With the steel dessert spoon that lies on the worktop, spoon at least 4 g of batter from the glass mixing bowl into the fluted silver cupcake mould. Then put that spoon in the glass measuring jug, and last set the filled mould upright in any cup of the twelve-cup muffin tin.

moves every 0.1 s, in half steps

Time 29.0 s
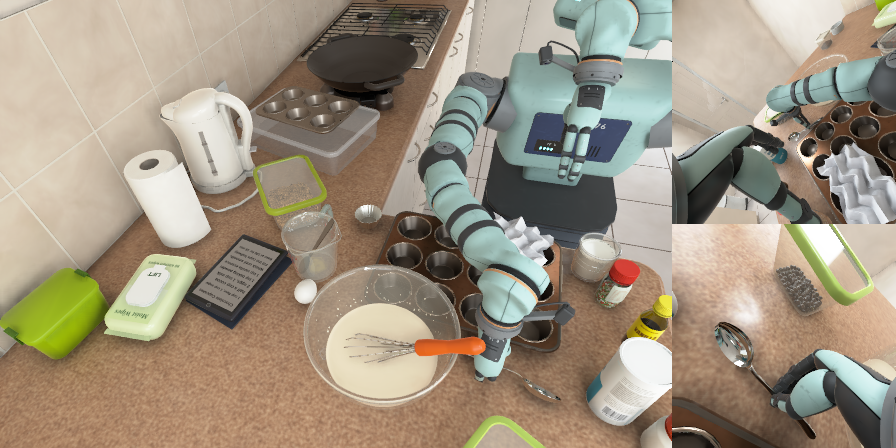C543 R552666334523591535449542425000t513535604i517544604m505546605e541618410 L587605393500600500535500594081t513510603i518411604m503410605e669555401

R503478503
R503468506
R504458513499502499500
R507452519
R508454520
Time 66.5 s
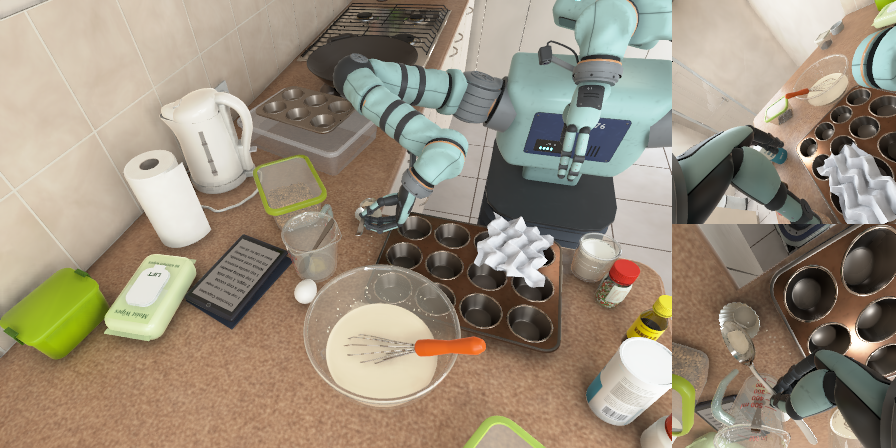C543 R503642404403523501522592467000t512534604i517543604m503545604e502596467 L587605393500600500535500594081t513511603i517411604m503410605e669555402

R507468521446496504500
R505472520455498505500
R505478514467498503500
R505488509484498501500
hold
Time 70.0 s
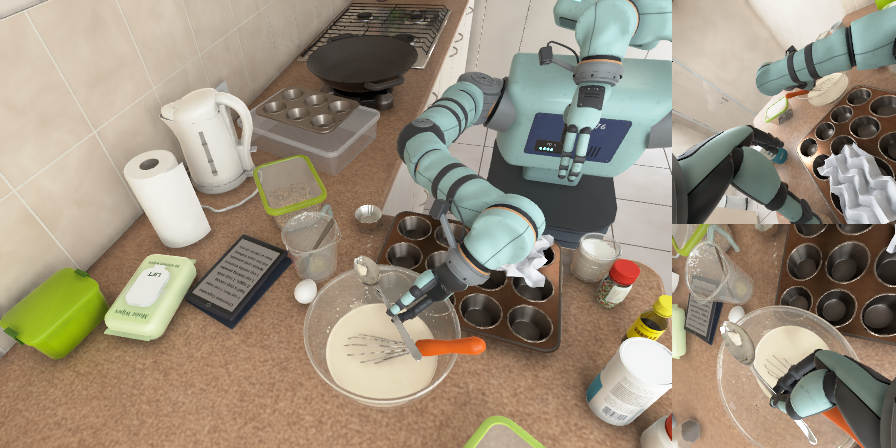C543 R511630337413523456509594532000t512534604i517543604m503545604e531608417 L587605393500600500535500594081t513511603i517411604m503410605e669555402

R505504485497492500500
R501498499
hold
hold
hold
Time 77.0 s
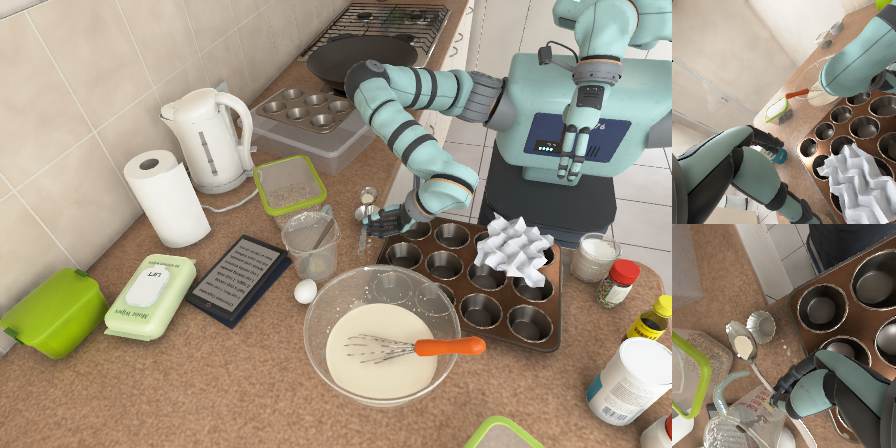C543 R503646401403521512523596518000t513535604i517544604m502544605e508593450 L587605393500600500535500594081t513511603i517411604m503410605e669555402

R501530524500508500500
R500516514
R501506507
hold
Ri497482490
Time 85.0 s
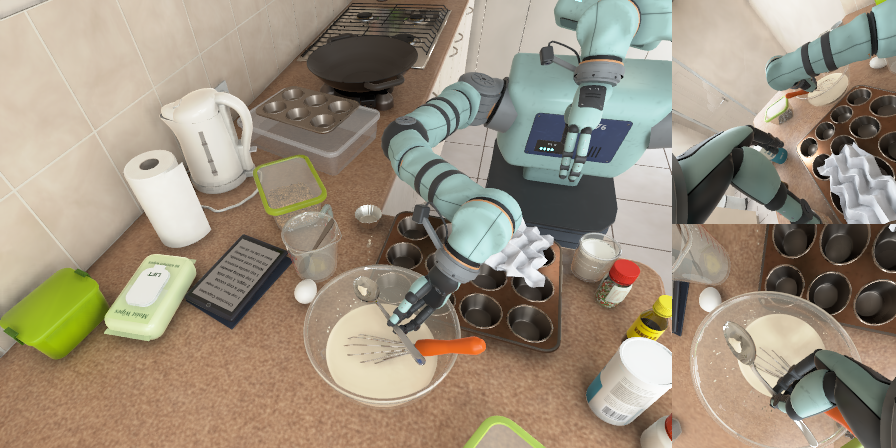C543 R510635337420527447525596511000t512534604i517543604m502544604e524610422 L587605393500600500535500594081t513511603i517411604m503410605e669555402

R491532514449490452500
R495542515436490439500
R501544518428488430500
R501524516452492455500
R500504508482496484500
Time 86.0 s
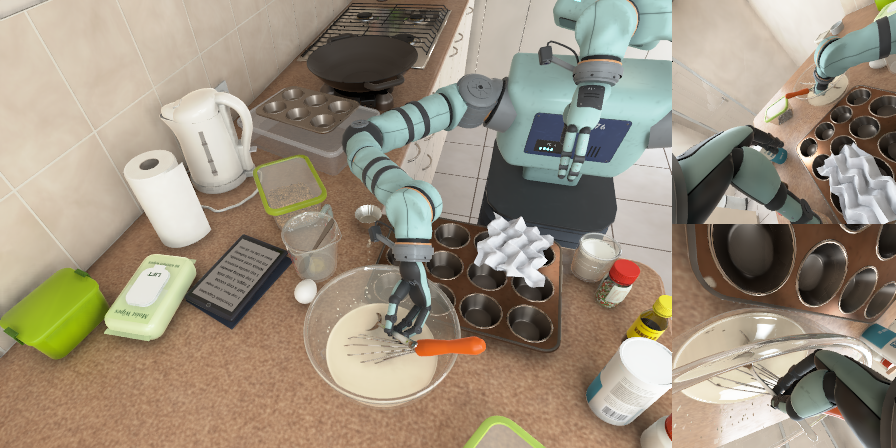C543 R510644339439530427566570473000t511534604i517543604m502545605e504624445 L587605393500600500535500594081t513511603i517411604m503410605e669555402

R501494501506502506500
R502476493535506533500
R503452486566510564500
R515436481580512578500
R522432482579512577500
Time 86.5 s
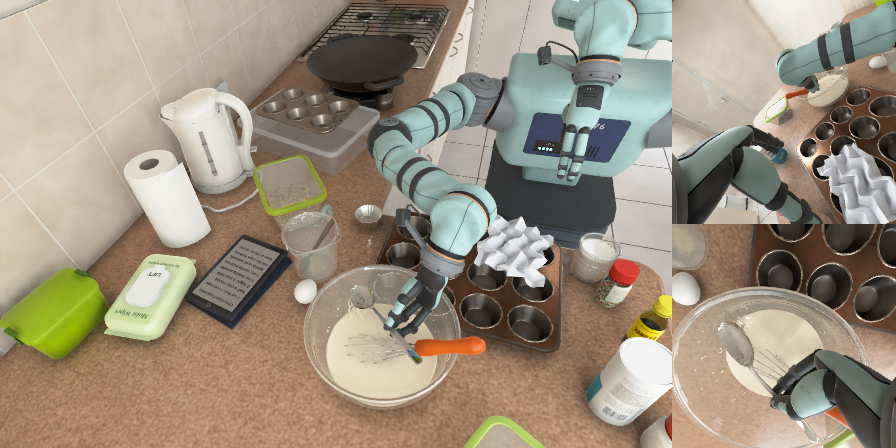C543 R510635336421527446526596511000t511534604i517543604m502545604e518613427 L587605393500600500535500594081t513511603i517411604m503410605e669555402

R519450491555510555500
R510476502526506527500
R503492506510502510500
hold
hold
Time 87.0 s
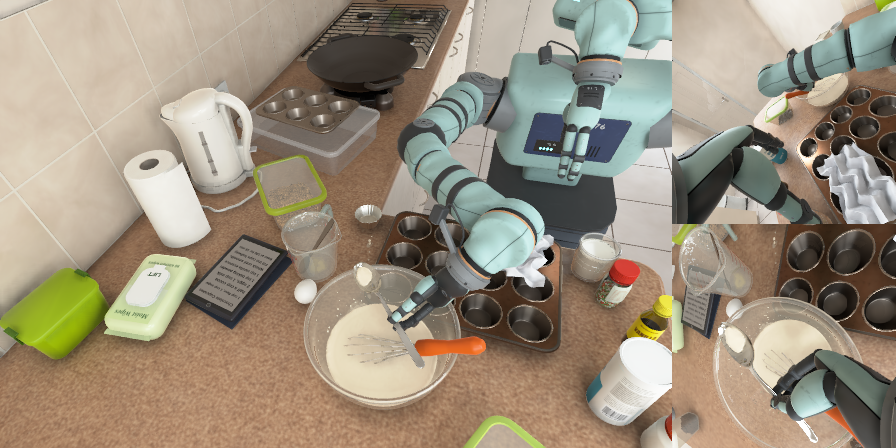C543 R511631336414521454508595529000t511534604i517543604m502545604e532608417 L587605394500600500535500594081t513511603i517411604m503410605e669555402

Rt504526487i499481489m502492496
hold
hold
hold
hold
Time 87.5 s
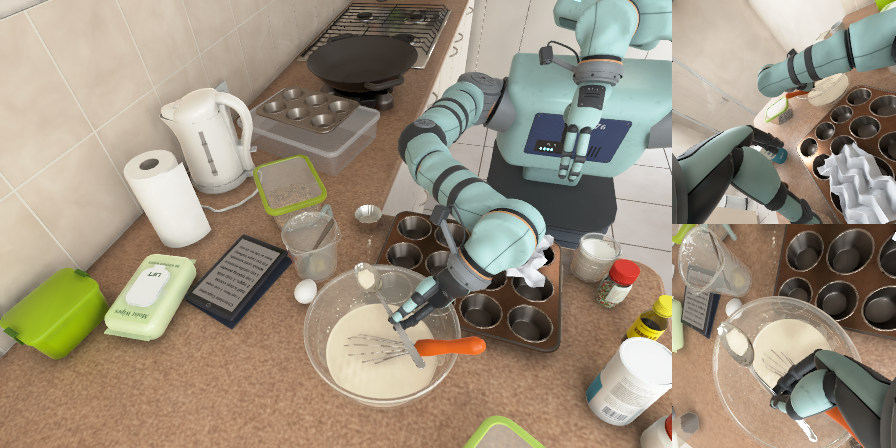C543 R511631336414521454508595529000t512534604i517543604m503545604e532608417 L587605393500600500535500594081t513511603i517411604m503410605e669555402

hold
hold
R503496503
hold
R501496504
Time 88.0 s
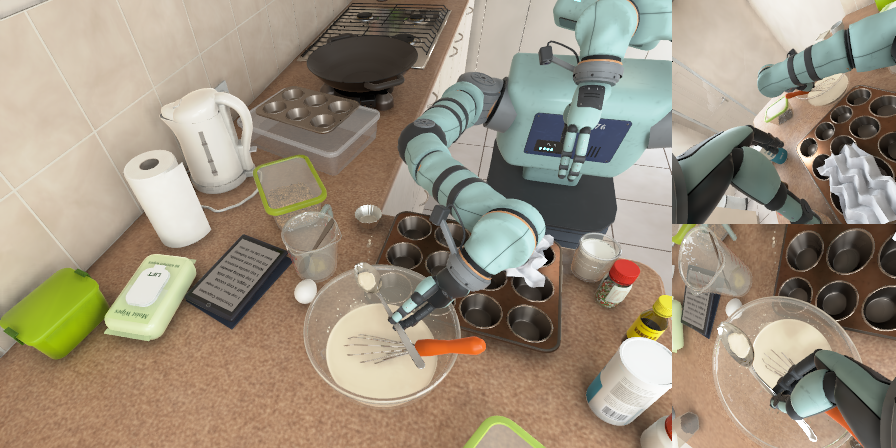C543 R511631336414521454508595529000t512534604i517543604m503545604e532608417 L587605393500600500535500594081t513511603i517411604m503410605e669555402

hold
hold
R504496504
hold
R503496503t505527486
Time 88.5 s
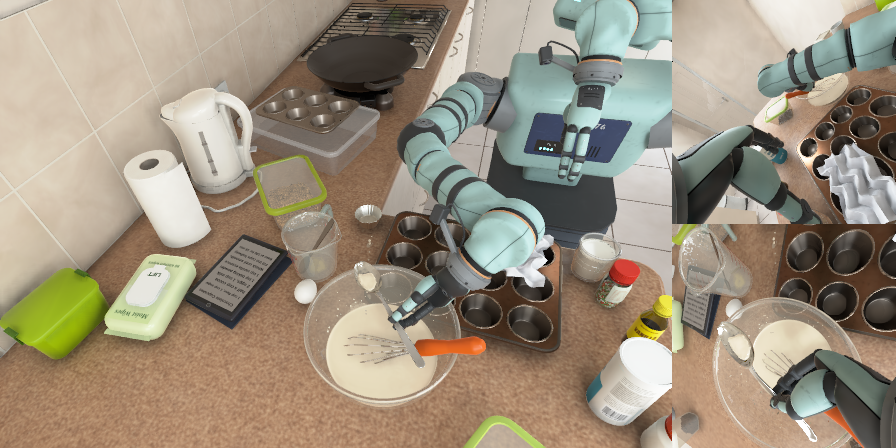C543 R511631336414521454508595529000t512534604i517543604m503545604e531608417 L587605393500600500535500594081t513511603i517411604m503410605e669555402

hold
hold
hold
hold
hold
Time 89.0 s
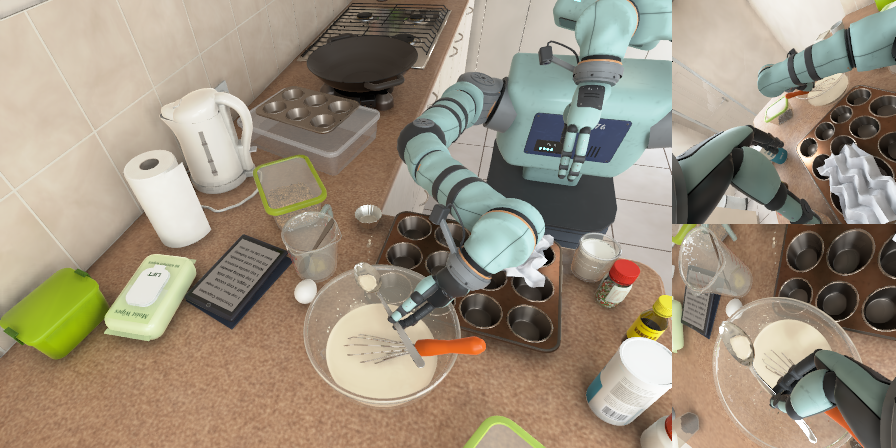C543 R511631336414521454508595529000t512534604i517543604m503545604e531608417 L587605393500600500535500594081t513511603i517411604m503410605e669555402

hold
hold
hold
hold
hold
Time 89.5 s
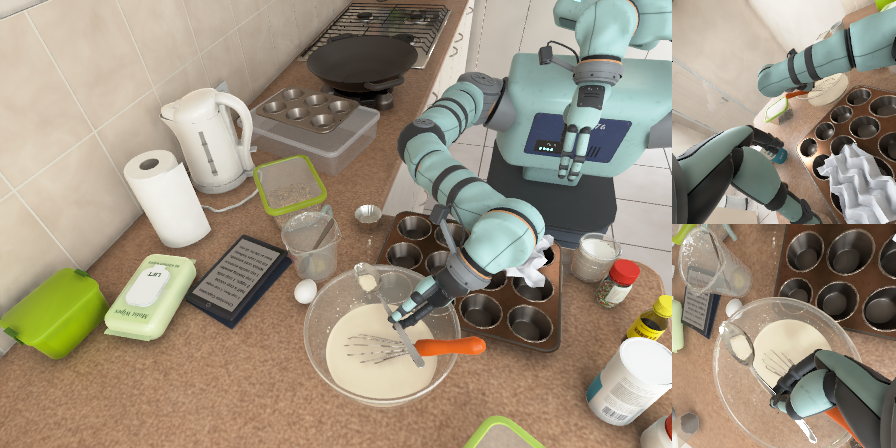C543 R511631336414521454508595529000t512534604i517543604m503545604e531608417 L587605393500600500535500594081t513511603i517411604m503410605e669555402

hold
hold
hold
hold
hold
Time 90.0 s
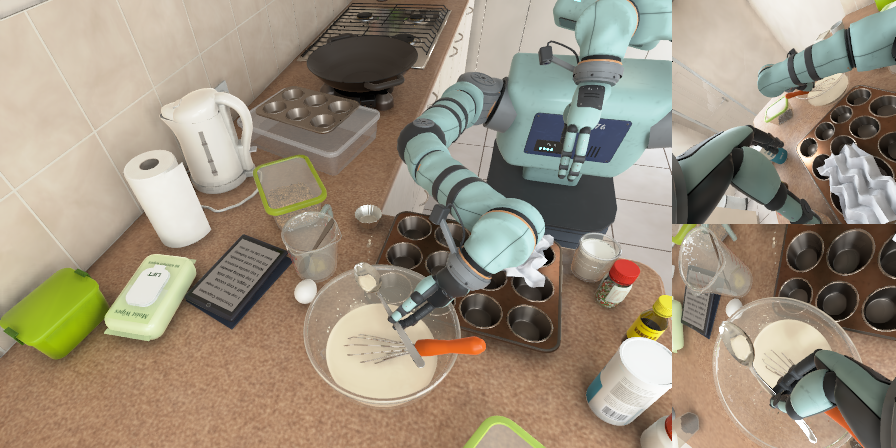C543 R511631336414521454508595529000t512534604i517543604m503545604e531608417 L587605393500600500535500594081t513511603i517411604m503410605e669555402

hold
hold
hold
hold
hold
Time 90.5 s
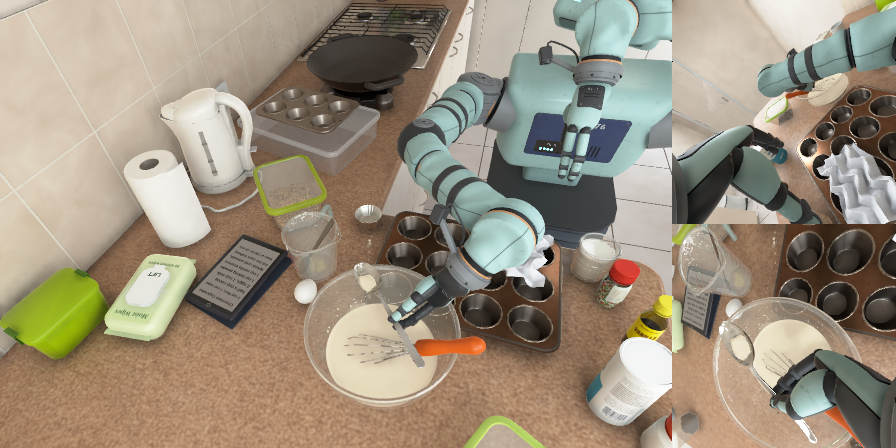C543 R511631336414521454508595529000t512534604i517543604m503545604e531608417 L587605393500600500535500594081t513511603i517411604m503410605e669555402

hold
hold
hold
R501496504
R501494513500502500500
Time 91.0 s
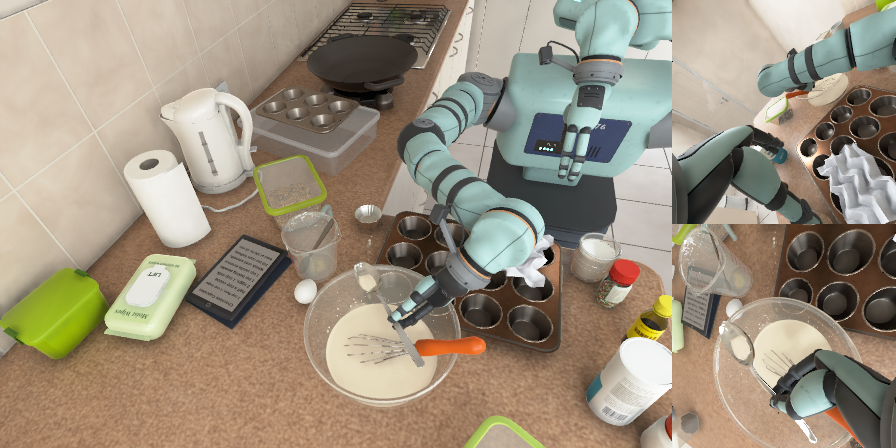C543 R511631336414521454508595529000t512534604i517543604m503545604e531608417 L587605393500600500535500594081t513511603i517411604m503410605e669555402

R501490524500506500500
R498482541499512501500
R494478558499516501500e474476525
R493480576500522500500
R492484590500526500500
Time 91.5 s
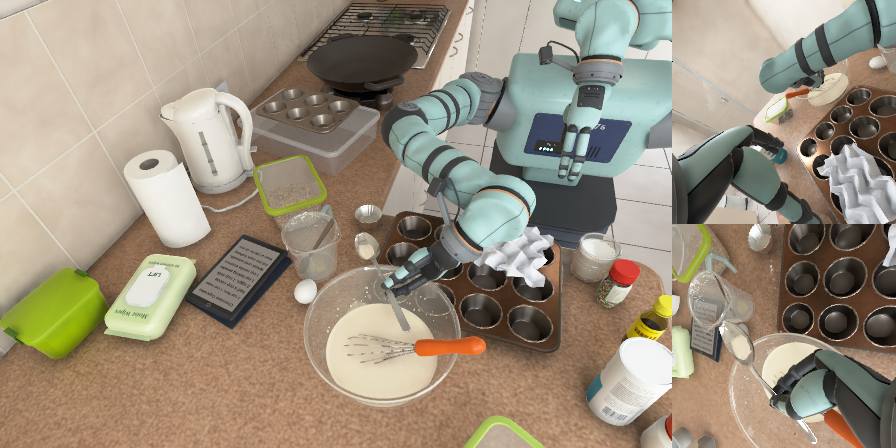C543 R509627351408521466512596527000t512534604i517543604m503545604e524603424 L587605393500600500535500594081t513511603i517411604m503410605e669555402

R492488596500528500500
R491494597501528499500
R491496597501530499500
R491498597500530500500
R491504595500528500500
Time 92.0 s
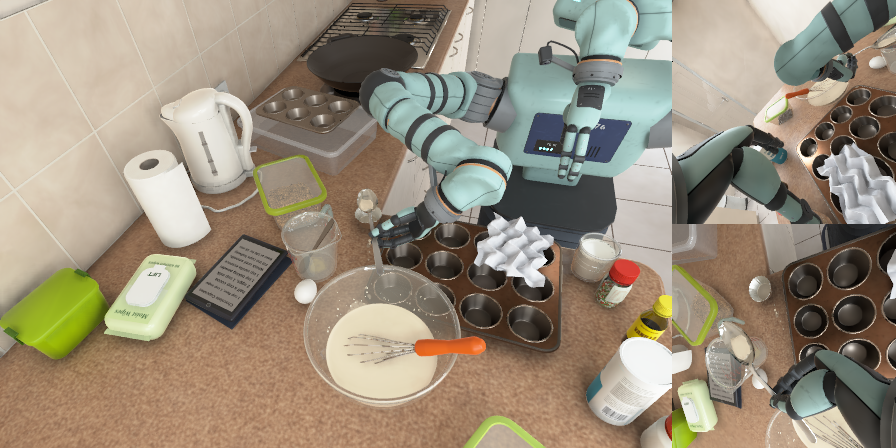C543 R506627378403520490517596522000t512534604i517543604m503545604e515593438 L587605393500600500535500594081t513511603i517411604m503410605e669555402

R489512590501528499500
R492530579500526497500
R494548566499520499500
R494558555500516500500
R496560548501516499500
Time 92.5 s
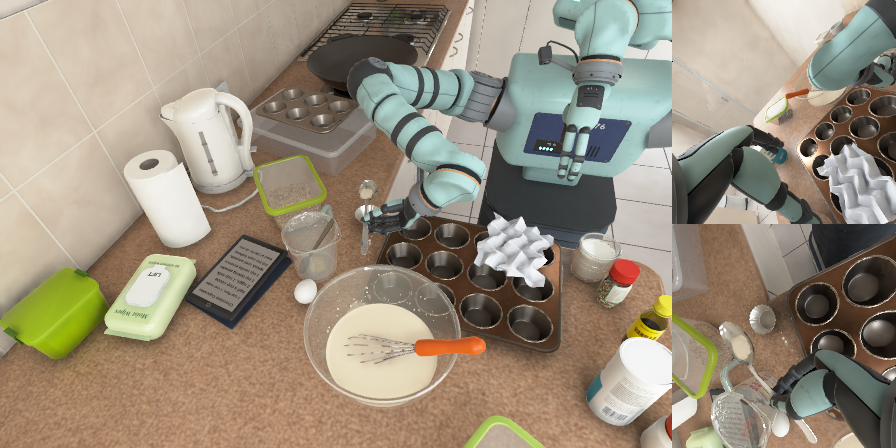C543 R503640397402521508522596518000t512534604i517543604m503545604e509591449 L587605393500600500535500594081t513511603i517411604m503410605e669555402

R499554540501512499500
R499544531500510500500
R501530524
R501516516500504500500t505527486i499482490
hold
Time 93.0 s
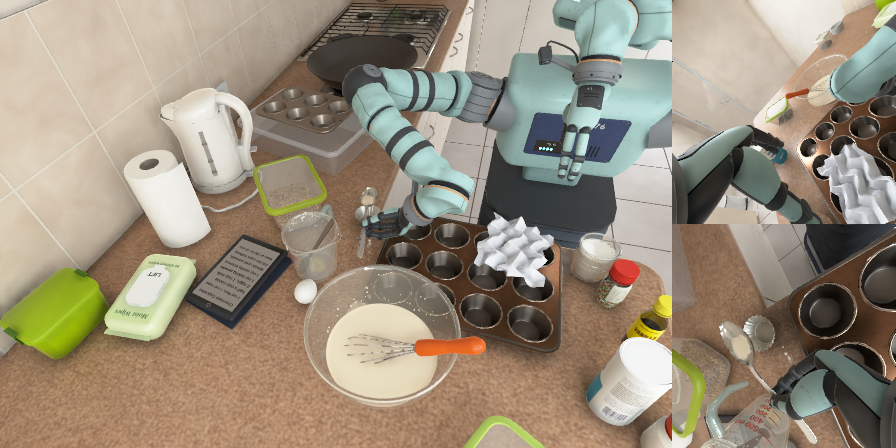C543 R503649404403521515523596517000t513534604i517543604m503545604e507595451 L587605393500600500535500594081t513511603i517411604m503410605e669555402

R503498503
hold
hold
R503496500
hold
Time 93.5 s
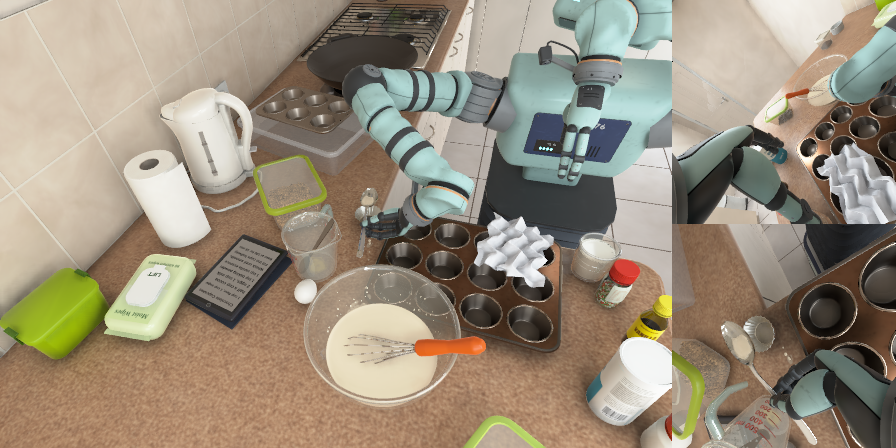C543 R503649404403521515523596517000t513534604i517543604m503545604e507596451 L587605393500600500535500594081t513511603i517411604m503410605e669555402

R503494500494500500500
R501488499482500501500
R501482499467502501500
R501476499455502502500
R503472503448500503500
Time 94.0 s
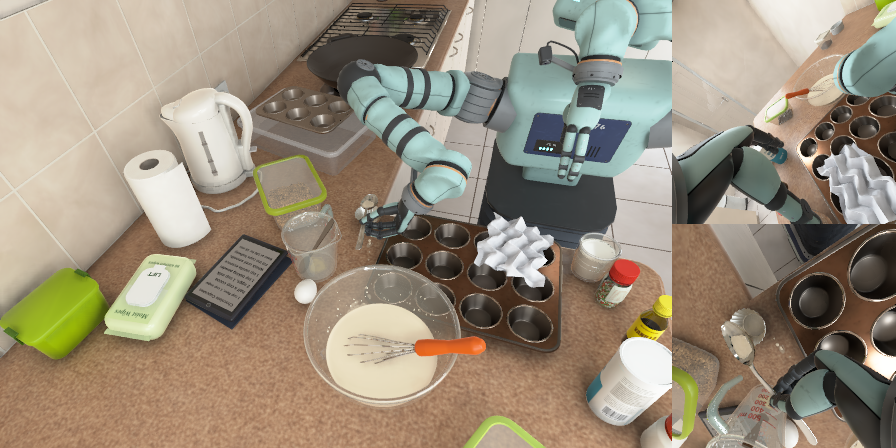C543 R502646403403523509522597489000t513534604i517543604m503545604e504596458 L587605393500600500535500594081t513511603i517411604m503410605e669555402

R504470507445498503500
R505468514445496503500
R505468520446496504500
R505470520452498505500
R507476516462498503500
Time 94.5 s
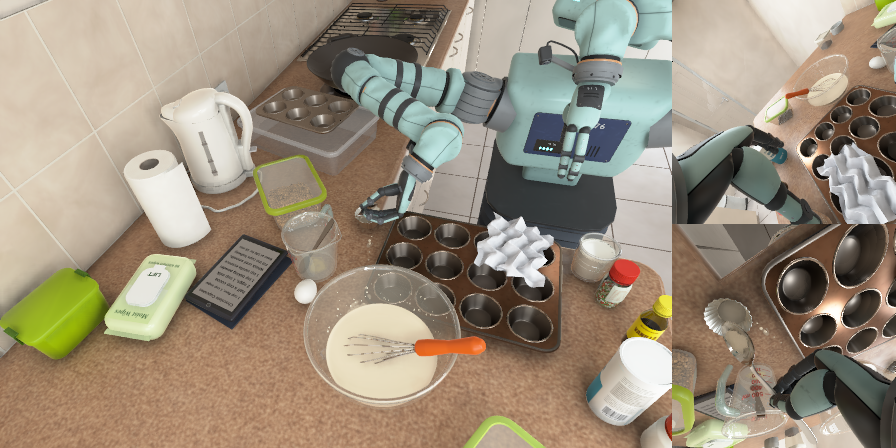C543 R503638407402522495521581445000t513534604i517543604m503545604e500597477 L587605394500600500535500594081t513511603i517411604m503410605e669555401

R505484511476498504500
hold
hold
R503496500500500500500
hold
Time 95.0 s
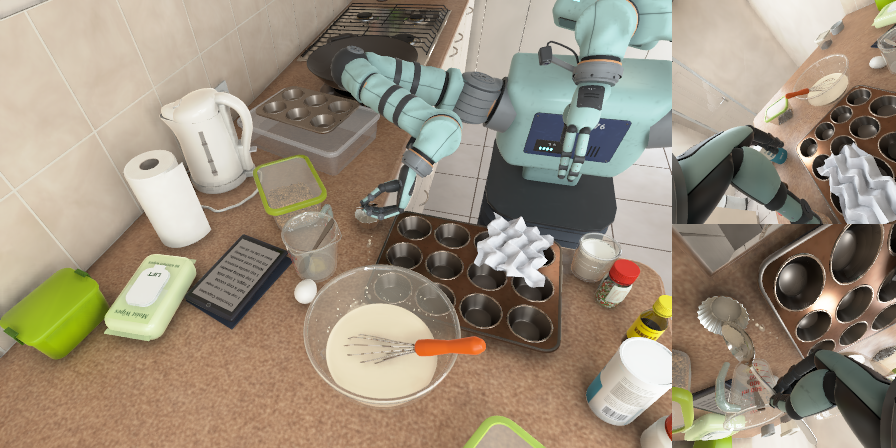C543 R503638407402520493520577439000t513534604i517543604m503545604e500598481 L587605393500600500535500594081t513511603i517411604m503410605e669555401

hold
hold
hold
hold
hold
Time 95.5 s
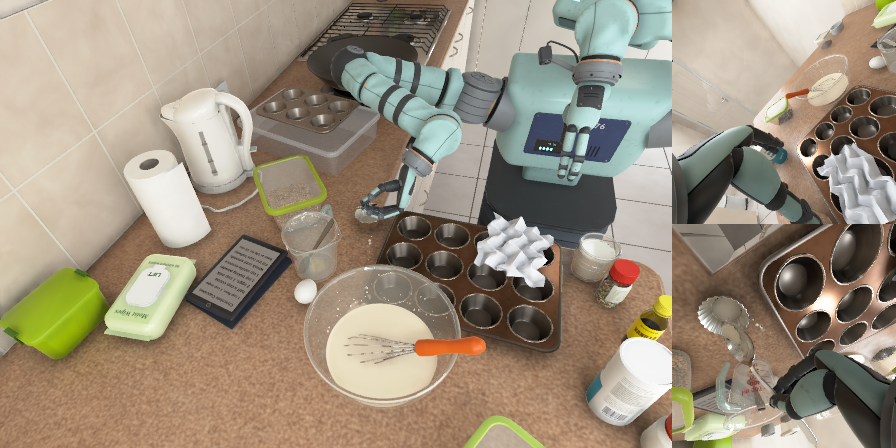C543 R503637407402520493520577439000t513534604i517543604m503545604e500598481 L587605393500600500535500594081t513511603i517411604m503410605e669555401

hold
hold
R501500499507500499500
R502506493518502499500
R502514487531502498500
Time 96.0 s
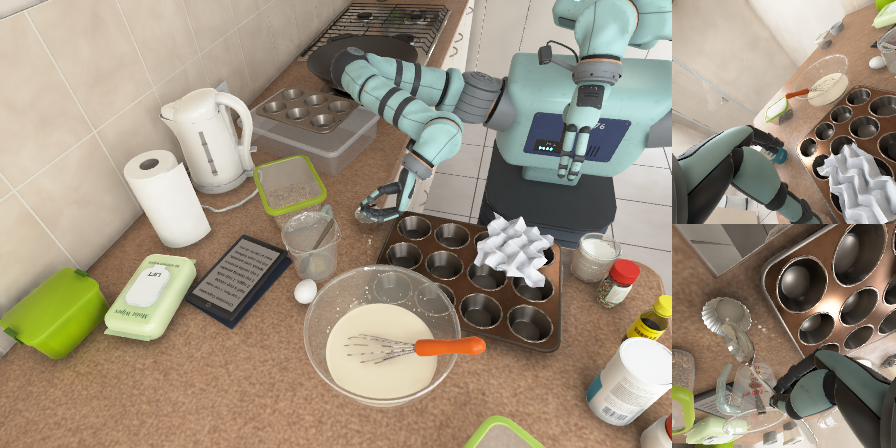C543 R503639406402521496520582447000t513534604i517543604m503545604e500597478 L587605394500600500535500594081t513511603i517411604m503410605e669555401

R500522483545504495500
R499524482554504496500
R500522486555502497500
R503524494555502497500
R504524502555502497500
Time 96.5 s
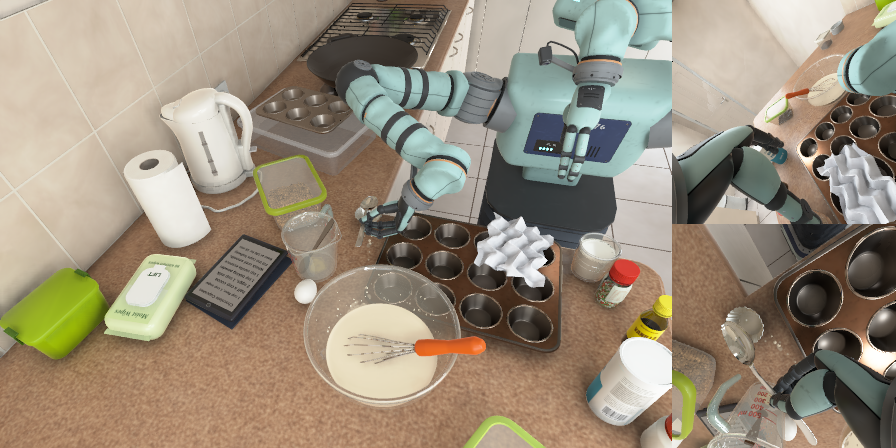C543 R503647403403523510523597493000t513534604i517543604m503545604e503597460 L587605393500600500535500594081t513511603i517411604m503410605e669555402

R504520504548500498500
R503516506537500498500
R503510506523500498500
R504502504510500499500
R504496502503500500500
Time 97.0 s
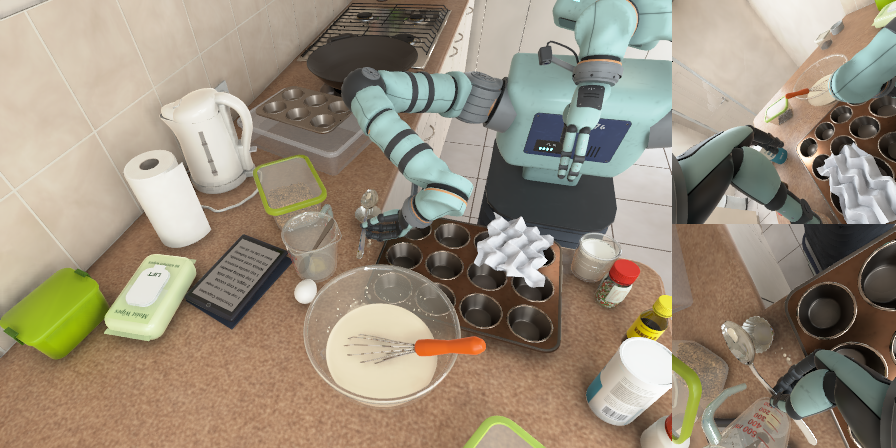C543 R503650404404521516524596517000t513534604i517543604m503545604e506597451 L587605393500600500535500594081t513511603i517411604m503410605e669555402

hold
hold
hold
hold
hold
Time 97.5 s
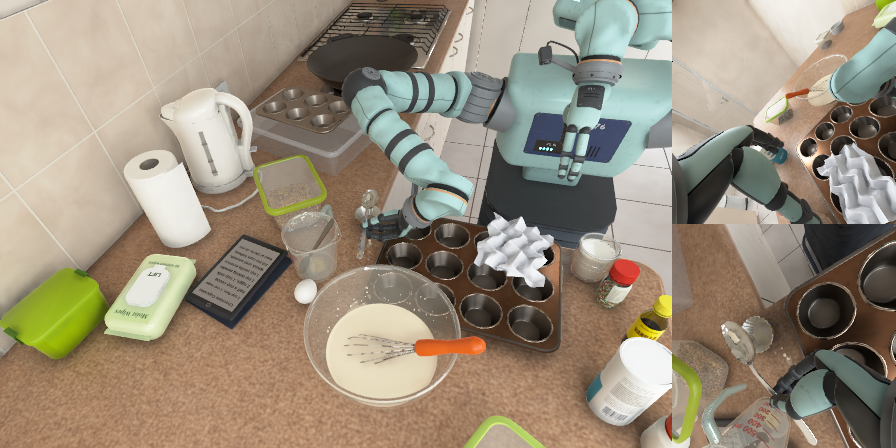C543 R503650404404521516524596517000t513534604i517543604m503545604e506597451 L587605393500600500535500594081t513511603i517411604m503410605e669555402

hold
hold
hold
hold
hold
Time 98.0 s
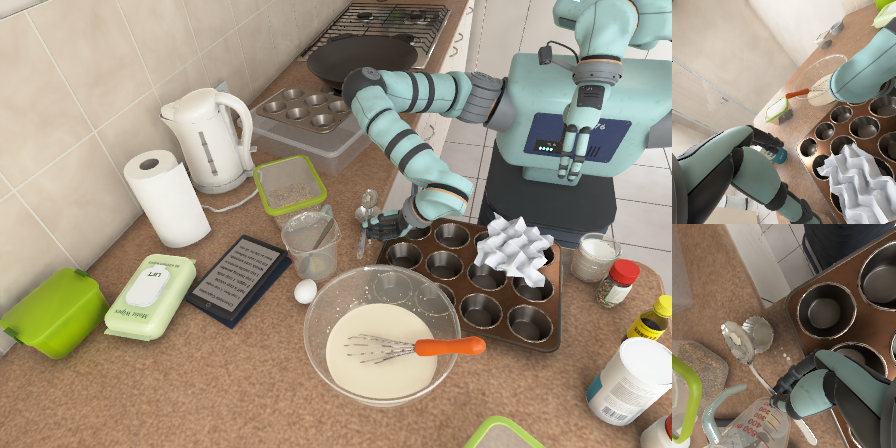C543 R503650404404521516524596517000t513534604i517543604m503545604e506597451 L587605393500600500535500594081t513511603i517411604m503410605e669555402

hold
hold
R499486499
R493472493
R485452484
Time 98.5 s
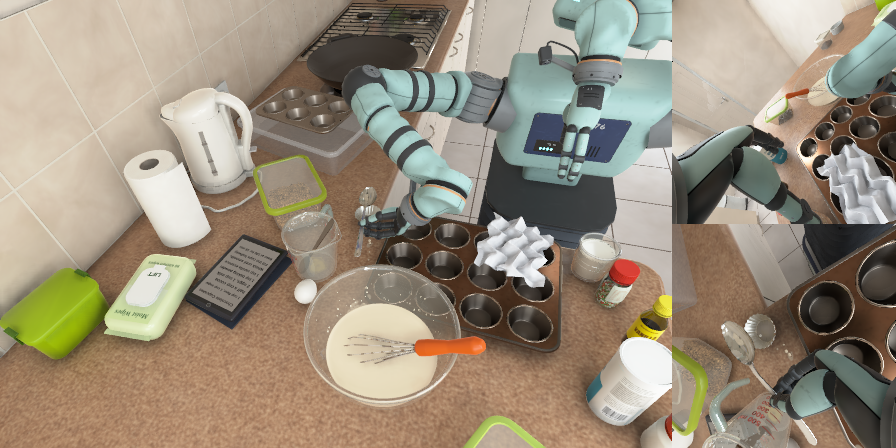C543 R501647403404522516524595517000t513534604i517543604m503545604e507596451 L587605393500600500535500594081t513511603i517411604m503410605e669555402

R477434473
R466428458499500501500
R453432445496500501500
R444450435493500504500
R437468428490498504500
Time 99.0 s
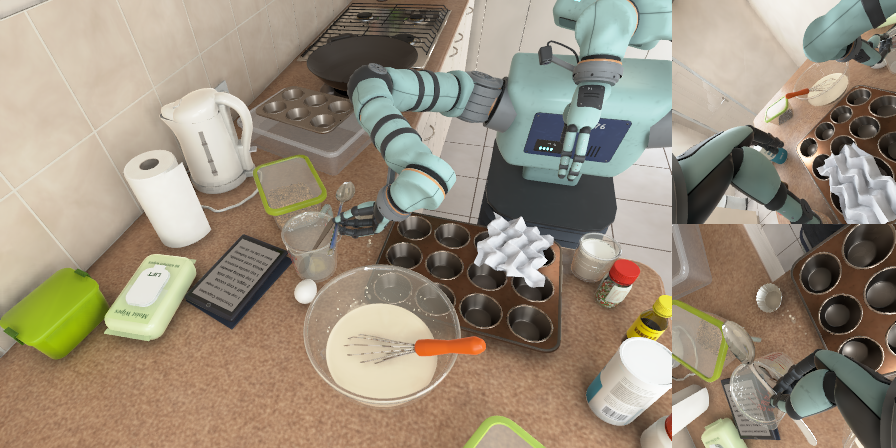C543 R488631388404522516524596513000t513534604i517543604m503545604e509594447 L587605393500600500535500594081t513511603i517411604m503410605e669555402

R434478425490498504500
R435480429486498505500
R445474451469500505500
R458462476450500506500
R472454502440502507500
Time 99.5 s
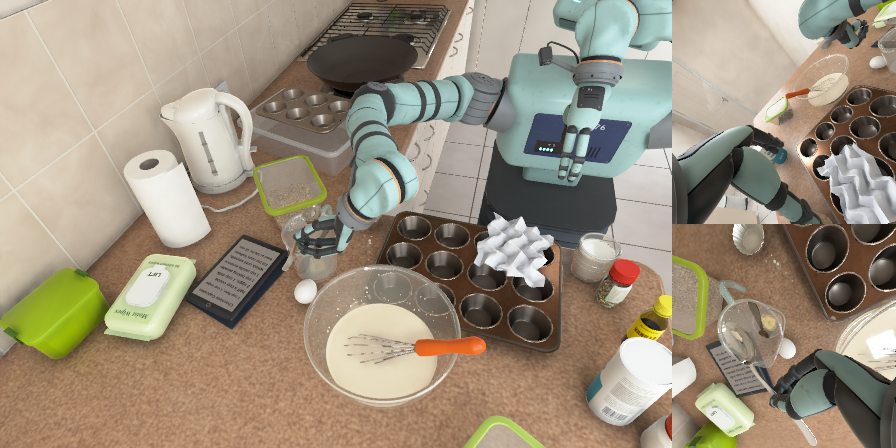C543 R473624374403523511521597485000t513534604i517543604m503544604e510600441 L587605393500600500535500594081t513511603i517411604m503410605e669555402

R485452519435504507500
R492454527433504506500
R492456530435504504500
R492462535435504504500
R495468544435506501500
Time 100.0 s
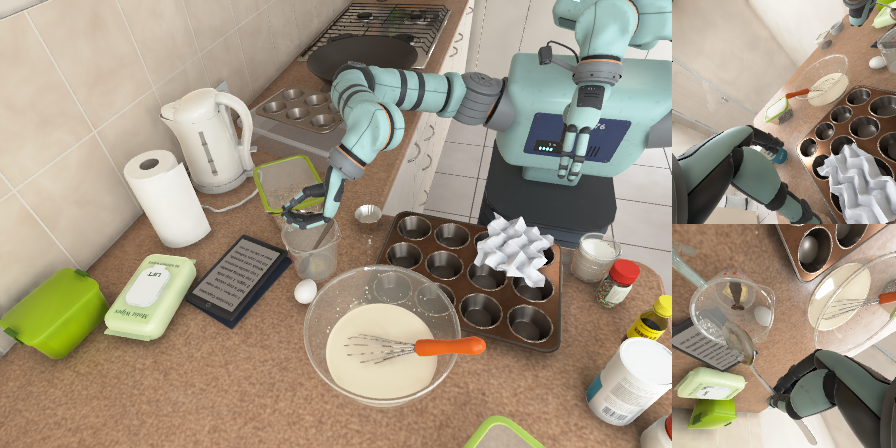C543 R469614382403523501515569430000t513534604i517543604m503544604e501599464 L587605393500600500535500594081t513511603i517411604m503410605e669555402

R496472554435508501500
R494476558436510500500
R494478558441508499500
R496480551448506500500
R499486534462506501500
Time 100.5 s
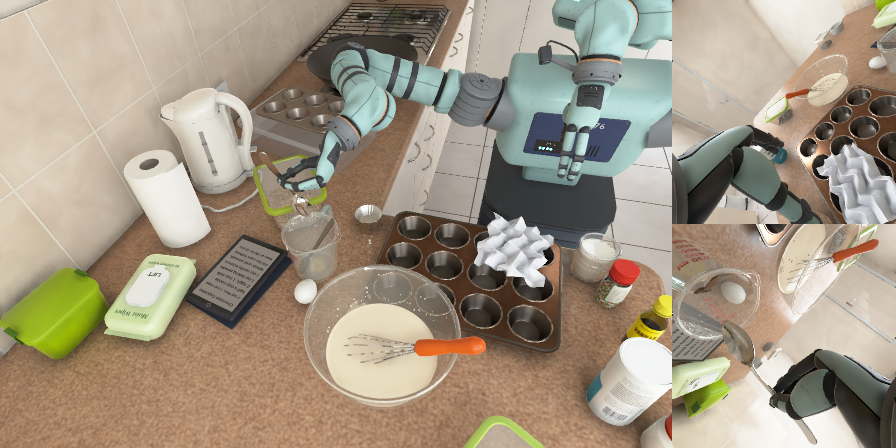C543 R467608396402522496509522403000t513534604i517543604m503545604e501599491 L587605394500600500535500594081t513511603i517411604m503410605e669555401

R500492520477504499500
R501494510
hold
R501496501500500500500
hold
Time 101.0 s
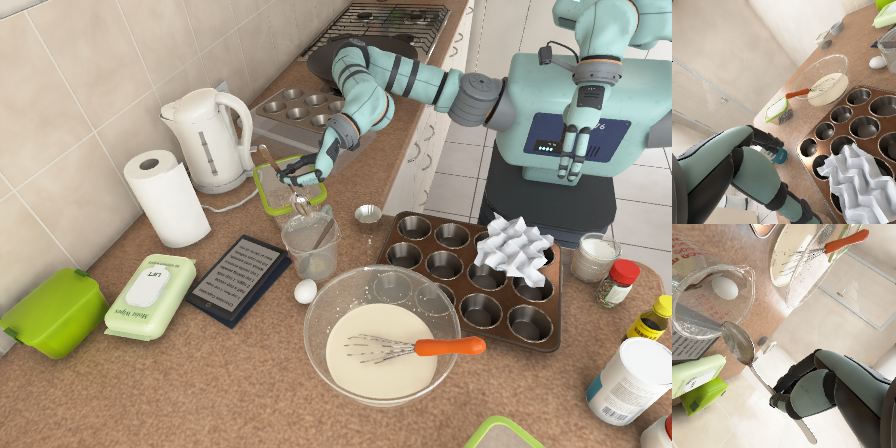C543 R467608398403522495508515401000t513534604i517543604m503545604e502599495 L587605393500600500535500594081t513511603i517411604m503410605e669555401

R503496503
hold
hold
hold
hold
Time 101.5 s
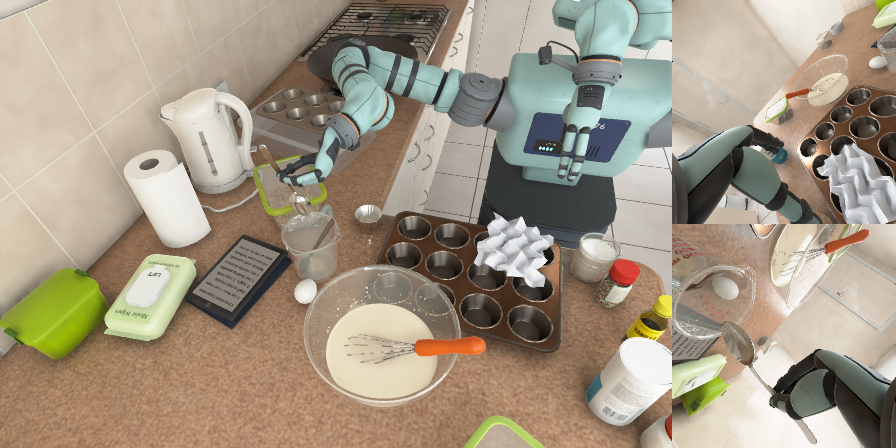C543 R467608398403522495508515401000t513534604i517543604m503545604e502599495 L587605393500600500535500594081t513511603i517411604m503410605e669555401

hold
hold
hold
R504506502
R504520502501500499500
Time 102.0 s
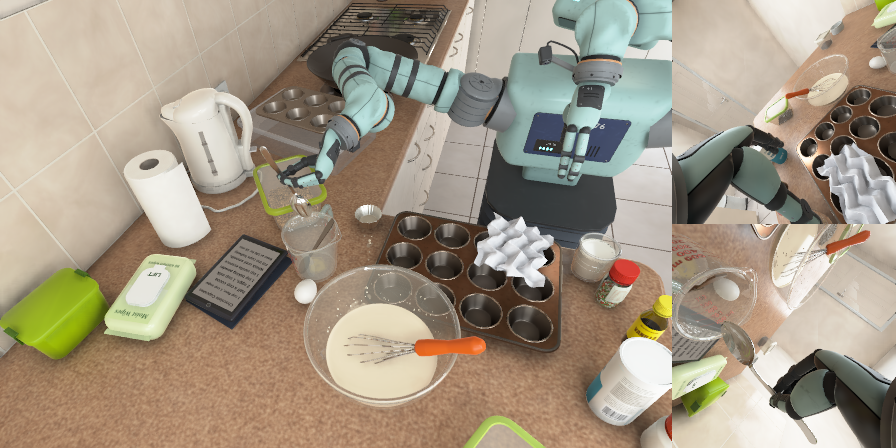C543 R467610398403522495508515402000t513534604i517543604m503545604e502599495 L587605393500600500535500594081t513511603i517411604m503410605e669555401

R503542503503502497500
R503560503506502497500
R503568500507502493500t503527486m500493497
R503568500507502490500
R501562499506502489500
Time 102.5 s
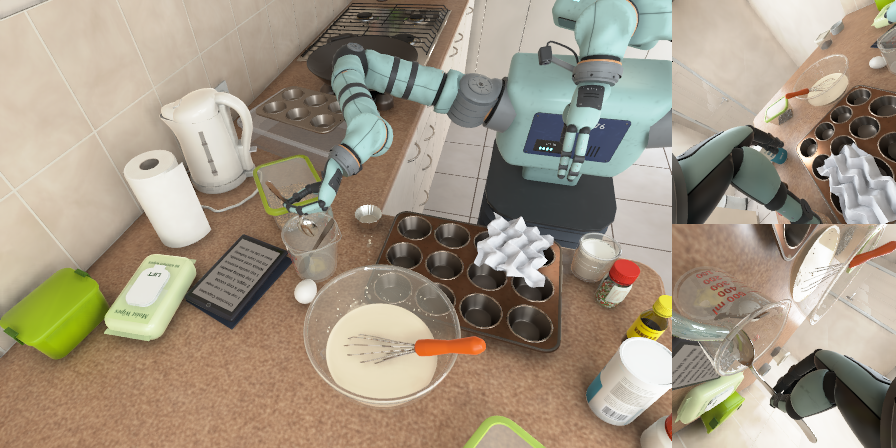C543 R467627398404528498507520402000t512535604i517543604m503545605e501601494 L587605393500600500535500594081t513511603i517411604m503410605e669555401

R502556496505502487500
R502546496503502489500
R501538499500500492500
R504530499500500494500
R504524499500500494500
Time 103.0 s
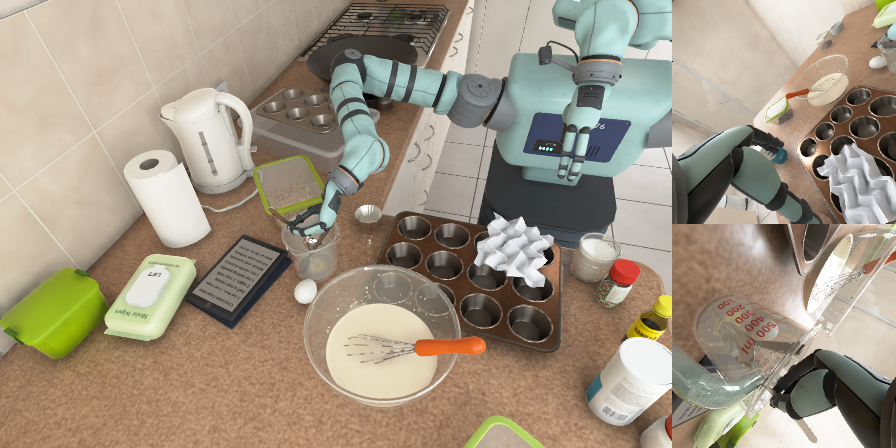C543 R467640397407536500508521403000t512535604i517543604m502545605e500603491 L587605393500600500535500594081t513511603i517411604m503410605e669555401

R503516500500500494500
R503508500
hold
hold
R503496503
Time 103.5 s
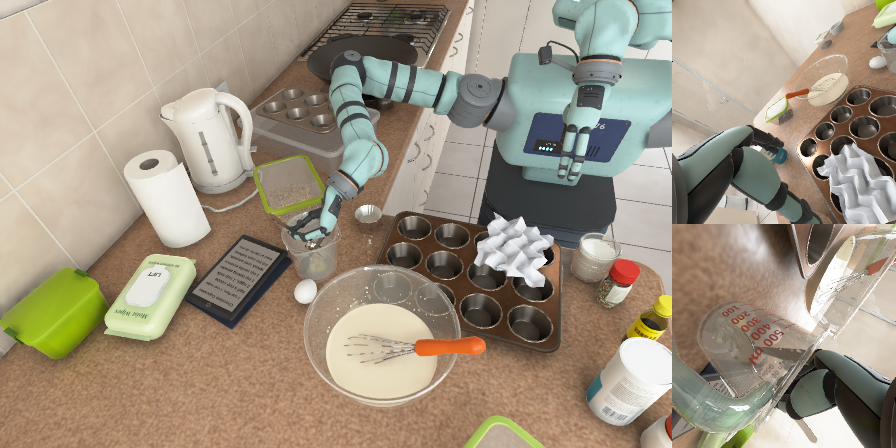C543 R467642396407538500509521403000t512535604i517543604m502545605e499604490 L587605393500600500535500594081t513511603i517411604m503410605e669555401

hold
hold
hold
Rt503521490i499486493m501494497
Rt501507497i500495498m500498499
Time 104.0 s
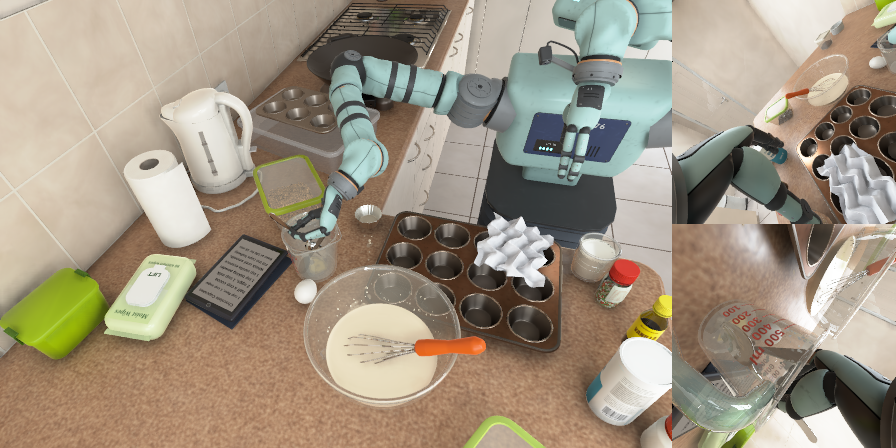C543 R467642397407538500509521403000t512534604i518543604m503545605e499604490 L587605393500600500535500594081t513511603i517411604m503410605e669555401

Rt500499500i500501500m500501500
Rt500499500
Rt500499500i500502500m500502500
Rt500498500i500502500m500503500
Rt500494500i500506500m500507500
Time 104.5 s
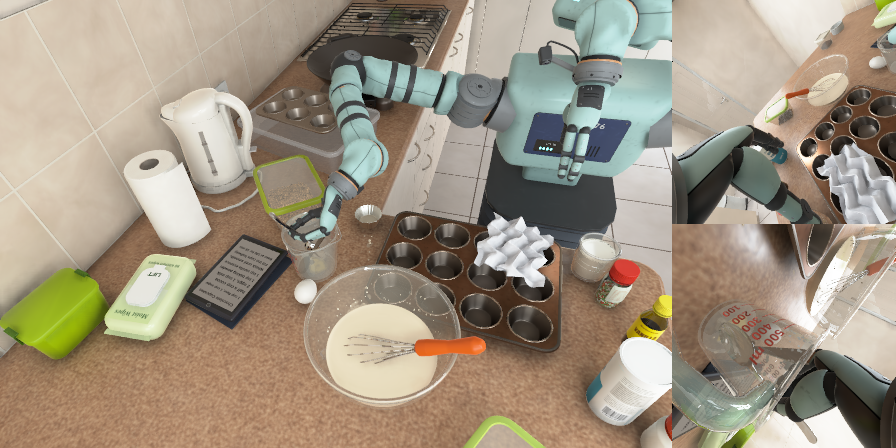C543 R467642397407538500509521403004t512531604i518547605m502548605e499604490 L587605393500600500535500594081t513511603i517411604m503410605e669555401

Rt500493500i500508500
Rm501505500
Ri500503501m501502500
Rt501499500
hold
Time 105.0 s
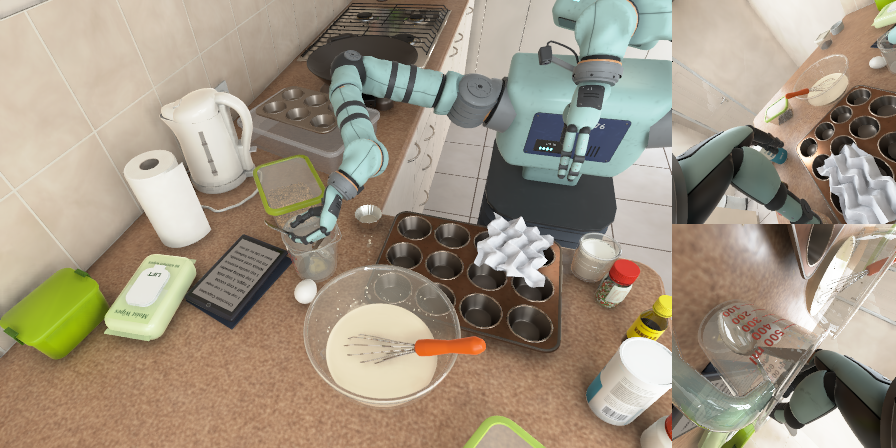C543 R467642397407538500509521403016t512525604i518554605m503554605e499604490 L587605393500600500535500594081t513511603i517411604m503410605e669555401

hold
hold
R503494500
R506490500
R507486502
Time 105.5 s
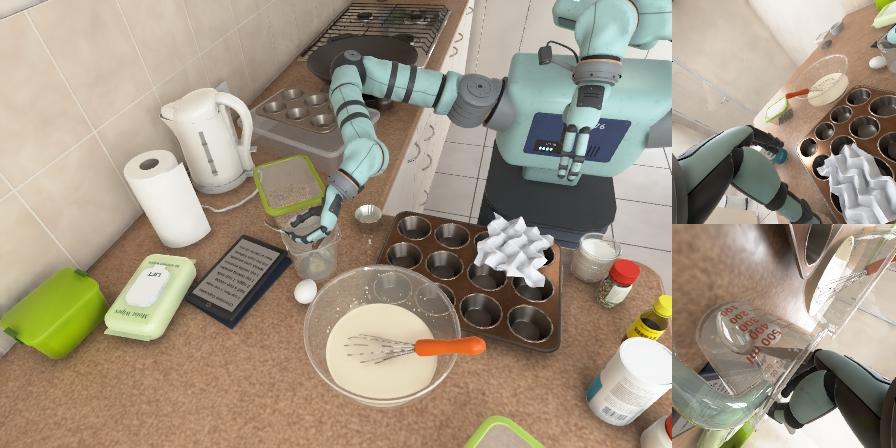C543 R467641396407538500509521403016t513525604i518553605m503554605e499603490 L587605393500600500535500594081t513511603i517411604m503410605e669555401

R513476502
R520466500
R525452501
R527446502
R521456502
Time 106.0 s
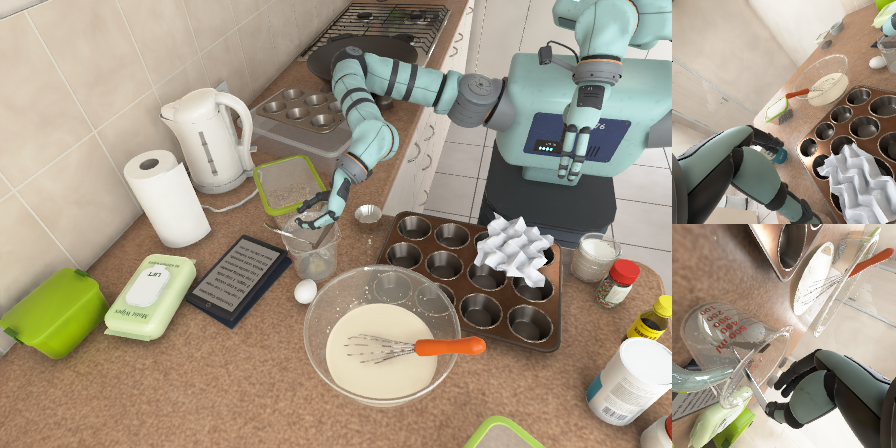C543 R473631397407538500509521403016t513525604i518553605m503554605e500602491 L587605393500600500535500594081t513511603i517411604m503410605e669555401

R514472500
R508486500
R504494502
hold
hold
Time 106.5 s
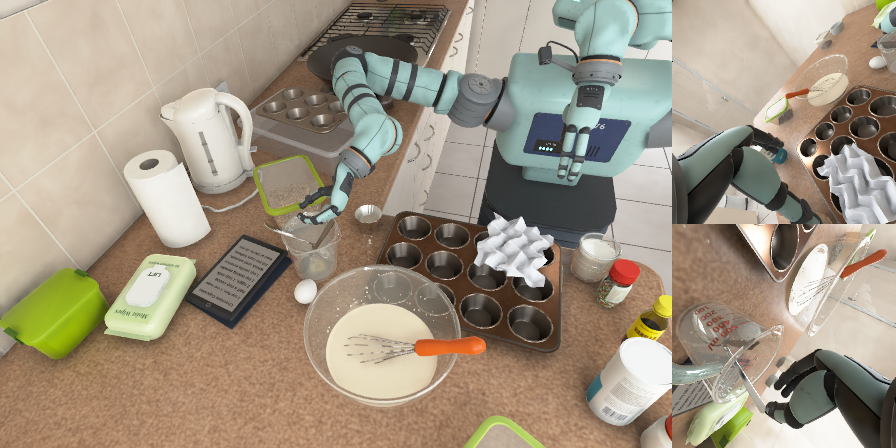C543 R474629397407538500509521403016t513525604i518553605m503554605e500601491 L587605393500600500535500594081t513511603i517411604m503410605e669555401

R508494506500500494500t500494500i500506500m500506500
R514494512500500489500t500489500i500512500m500512500
R519492520500498480500t500484500i500517500m500515500
R526490527503496472500t500482500i500518500m500517500
R533490532504496466500t500481500i500518500m500518500
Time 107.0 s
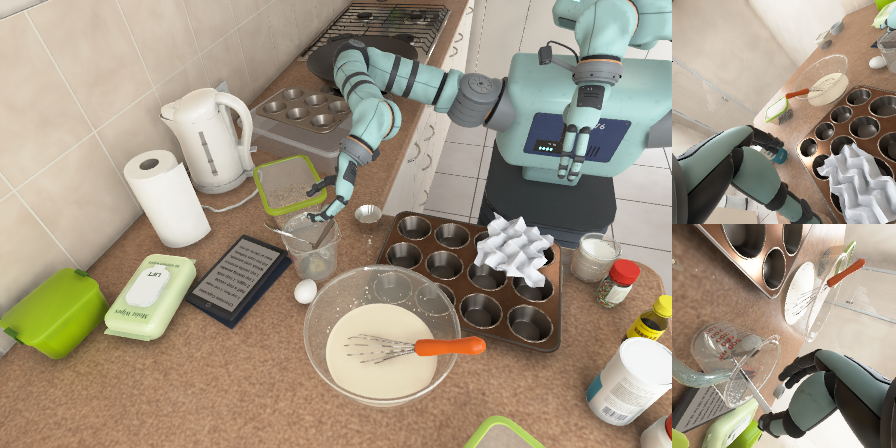C543 R478629401416554499514521403051t513508604i518572606m503571605e501600495 L587605393500600500535500594081t513511603i517411604m503410605e669555401

R535490533502496465500t500484500i500514500m500515500
R535492533502496462500t500490500
R533494532502496462500
R533498532504498463500
R532504533504498463500e507502524
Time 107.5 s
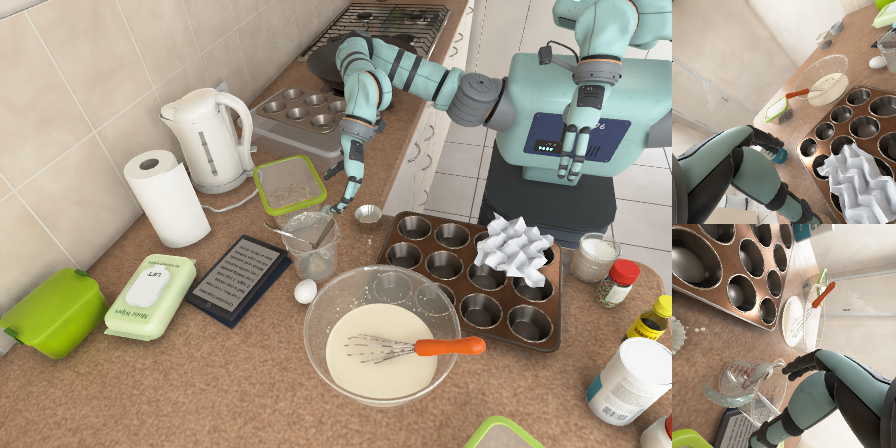C543 R488629410439579499524517404076t513495604i518583606m503583605e505597504 L587605393500600500535500594081t513511603i517411604m503410605e669555401

R532510533502496462500
R533516532502496462500
R532524533504496463500
R532530533504496463500
R532538533504496463500
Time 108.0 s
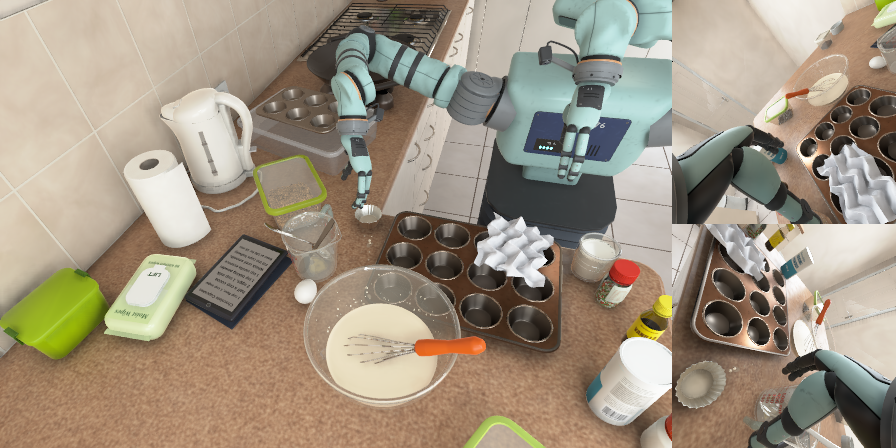C543 R497637419470595499533509406076t513495604i518583606m503583605e508598512 L587605393500600500535500594081t513511603i517411604m503410605e669555401

R532542533502496465500
R530544532502496465500
R528540529502496468500
R524528522502498476500
R515516513502500484500
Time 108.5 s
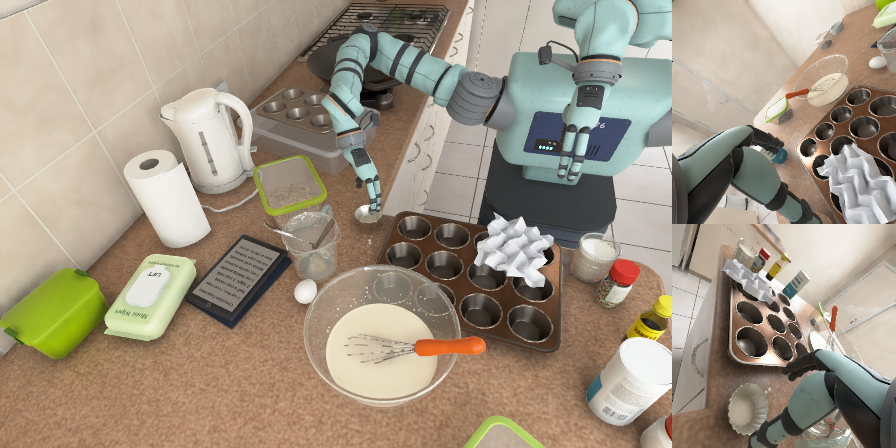C543 R505648426497600500537501407076t513495604i518583606m503583605e511599518 L587605393500600500535500594081t513511603i517411604m503410605e669555401

R508506506500500492500
hold
hold
hold
hold
